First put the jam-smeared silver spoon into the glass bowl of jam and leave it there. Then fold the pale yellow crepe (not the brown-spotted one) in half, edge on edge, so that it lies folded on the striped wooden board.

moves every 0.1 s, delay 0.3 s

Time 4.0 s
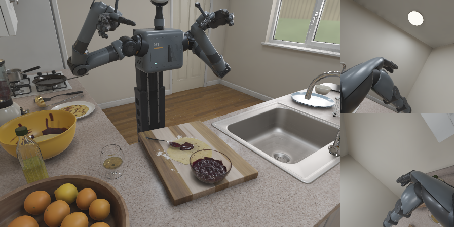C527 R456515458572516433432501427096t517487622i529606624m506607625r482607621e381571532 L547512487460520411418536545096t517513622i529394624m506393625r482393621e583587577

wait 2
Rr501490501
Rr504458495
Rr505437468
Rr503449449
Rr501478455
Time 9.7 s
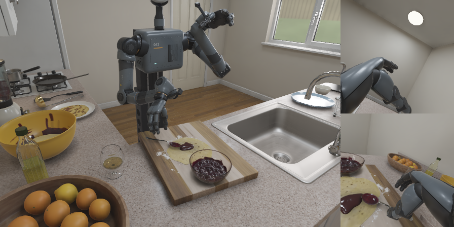C527 R493625456512596473448483416049t517513624i526579625m506579625r487540567e440621546 L547512487460520411418536545096t517513622i529394624m506393625r482393621e583587577

R503509495510500505500t500499500
R503511497509500504500t500508499i500494499m500495499r500500499
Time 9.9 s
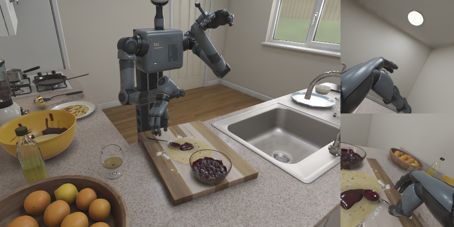C527 R494626456508598481449488415039t517518624i526573625m506573625r487540567e443619540 L547512487460520411418536545096t517513622i529394624m506393625r482393621e583587577

R502512498507500503500t500502500i500499500m500498500r500501500
R502512498505500502500t500507499i500496499m500497499r500500499
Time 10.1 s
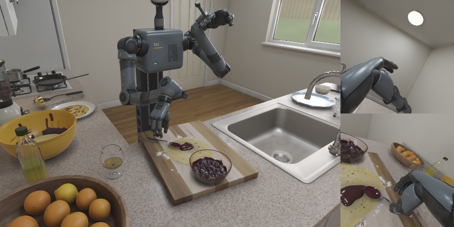C527 R494629455504599490449494414030t517523624i526569625m506569625r487540567e445618537 L547512487460520411418536545096t517513622i529394624m506393625r482393621e583587577

R501512499t500501500i500502500m500501500r500500501
hold
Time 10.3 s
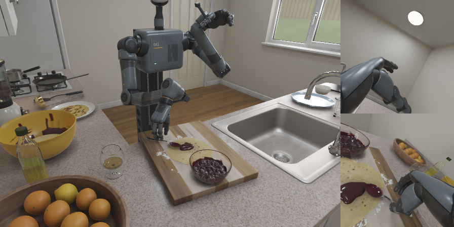C527 R495631455502600497449498414026t517524624i525566624m506567624r487540567e447617536 L547512487460520411418536545096t517513622i529394624m506393625r482393621e583587577

R499502500500500500500
hold
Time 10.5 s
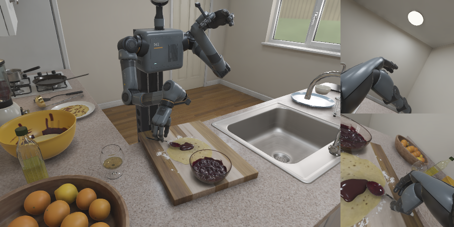C527 R495635454500600500449500414023t517527623i525565624m506566624r487540566e448617536 L547512487460520411418536545096t517513622i529394624m506393625r482393621e583587577

Rr500500499
hold
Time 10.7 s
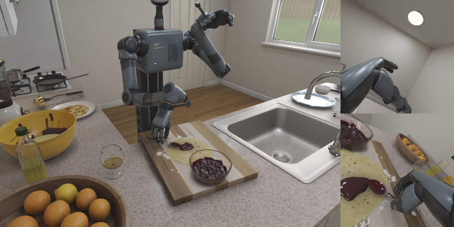C527 R495635454500600500449500414024t517527623i525567624m506567624r487540567e448617536 L547512487459520411418536545096t517513622i529394624m506393625r482393621e583587577

R500501500
R500503500
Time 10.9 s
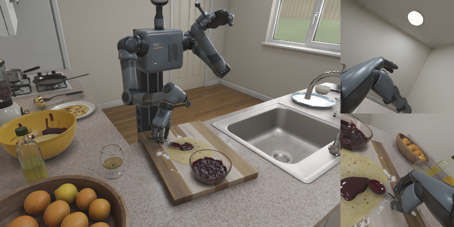C527 R495635454500600500449500414024t517527623i525568624m506567624r487540567e447617536 L546512487459520411418536545096t517513622i529394624m506393625r482393621e583587577

R500505501
R500505501
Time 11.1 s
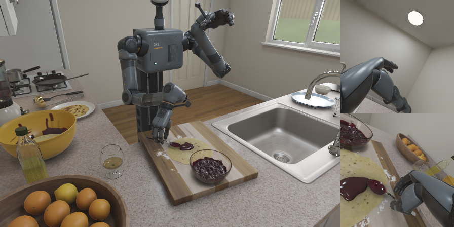C527 R495635454500600500449500414025t517527623i525568624m506567624r487540566e447617536 L547512487459520411418536545096t517513622i529394624m506393625r482393621e583587577

R500504500
R500504500
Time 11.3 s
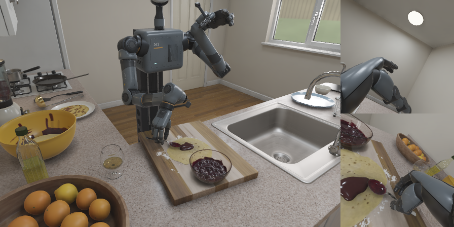C527 R495636454500600500449500414025t517527623i525568624m506567624r487540566e447618536 L547512487459520411418536545096t517513622i529394624m506393625r482393621e583587577

R500505500
R500500500
